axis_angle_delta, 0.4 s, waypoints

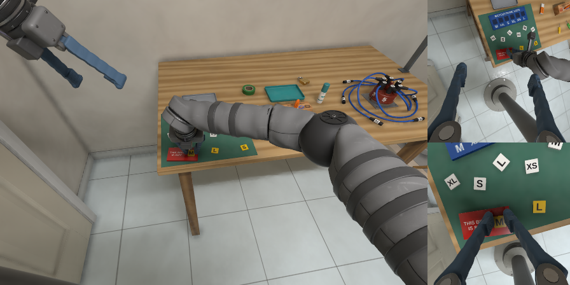R 569 180 27, 32 6 -95, 18 -98 0, 20. L 472 349 351, 35 -26 -90, -17 -96 21, 124. Camera 97 14 624, 65 12 -75, 18 -98 0

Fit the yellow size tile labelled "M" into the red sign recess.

right position: 0.0 0.0 0.0; rotation: 0.84 0.53 -0.12 0.4; gripper: 3.1
left position: -0.1 0.0 0.0
